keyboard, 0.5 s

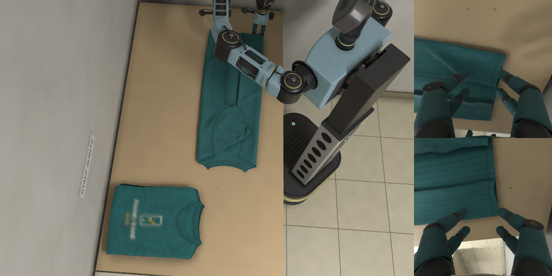R 258 1563 1188, 0 100 -2, 22 2 98, 48, tips 19 -32 131, 19 32 131, -19 32 131, -19 -32 131. L 77 1562 1190, 1 100 -3, -2 3 100, 48, tips 19 32 132, 19 -32 131, -19 -32 131, -19 32 131. Base. Camera 1651, 1 92 38, 100 -1 0

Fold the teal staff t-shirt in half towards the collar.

R> a3 f30 w11 k1 q5 ring 0 -1 0 L> a3 f31 w21 k1 e4
